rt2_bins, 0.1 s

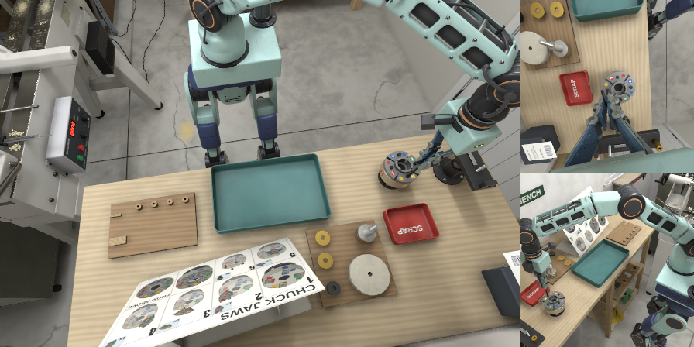R 494 449 178, 2 -1 -100, -99 -11 -1, 4. Base. Camera 740 9 809, -41 5 -91, 16 99 -2

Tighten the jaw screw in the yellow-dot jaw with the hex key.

0 128 128 128 127 129 170 255 128 128 128
